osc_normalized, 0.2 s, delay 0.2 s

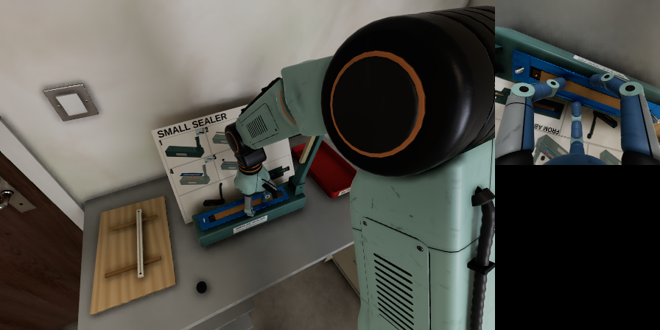R 424 48 84, 0 -9 -100, 5 99 -9, 46, tips 0 -28 144, 29 14 145, -29 15 146. Base. Camera 50 186 634, 67 -21 -71, -30 -96 0

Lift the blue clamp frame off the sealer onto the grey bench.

[0.000, 0.003, 0.006, 0.038, -0.001, 0.001, 0.56, 0.000, 0.000, 0.000, 0.000, 0.000, 0.000, 0.000, 0.000, 0.000, 0.000, 0.000, 0.000]
